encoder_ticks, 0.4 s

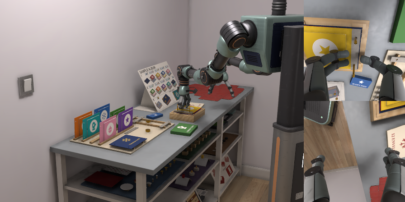R joints 41 -14 56 -12 -98 -18, 615 -121 130, 0 -3 -100, 90 43 -1, 126, tips 0 -81 142, 12 79 144, -12 80 143. L joints 39 -8 51 -6 -89 -50, 614 156 71, 2 -1 -100, -57 82 -2, 23, tips 0 21 129, 12 -19 131, -12 -19 131. Torso joints 816. Base. Camera -1327 1365 741, 86 -44 -26, -46 -89 0
2518,1891,2686,1909,932,1843,126,0,-81,142,12,79,144,-12,80,143,2491,1952,2626,1979,1037,1480,23,0,21,129,12,-19,131,-12,-19,131,816,0,0,2048

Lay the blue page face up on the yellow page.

2519,1890,2685,1908,932,1843,126,0,-81,142,12,79,144,-12,79,144,2446,1998,2817,2009,892,1549,25,0,22,129,12,-20,131,-12,-20,131,816,0,0,2048
